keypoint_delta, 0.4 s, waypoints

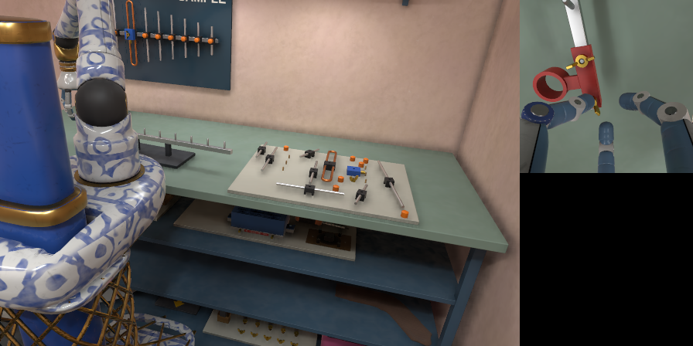R -614 385 1261, 0 100 -1, -84 -1 -55, 33, tips 0 -24 146, 22 12 147, -22 12 147. Base. Camera 500, 2 41 91, 100 -6 0

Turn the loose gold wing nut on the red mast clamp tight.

R506508508476500524524499475t500500500i500500500m500500500 B500500500
